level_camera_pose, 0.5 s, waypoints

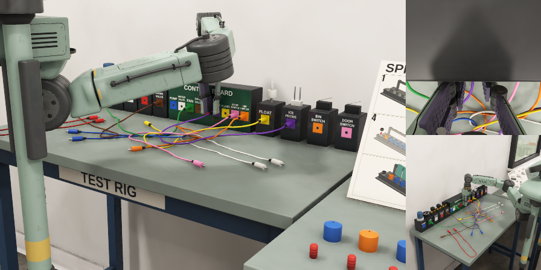R 28 326 1508, 4 100 6, 82 0 -57, 21. Base. Camera 394, 0 26 96, 100 -1 0
R507581627504600506582500443021 B500500500

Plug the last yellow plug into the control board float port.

R491569629501600507597500474021
